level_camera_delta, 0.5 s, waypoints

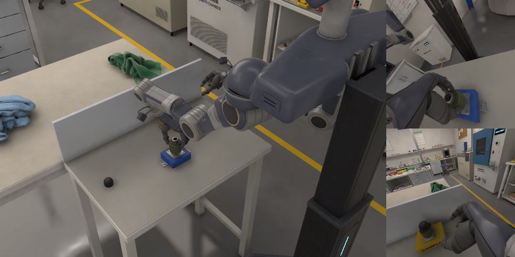R 42 946 1379, -72 70 -5, -6 0 100, 29, tips 15 16 124, 15 77 125, 7 44 74, -10 40 66, -22 39 59. L -68 1035 1147, 0 100 1, -95 0 31, 40, tips 18 -18 125, 23 -75 126, 5 -72 126, -10 -43 55, -22 -42 51. Base. Camera 1119, 0 64 76, 100 0 0

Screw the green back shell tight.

R500499499500500500501t500500500i500500500m500500500r500500500l500500500 L498500497500487500522t499512500i500488500m502485499r500504504l501502505 B500500500
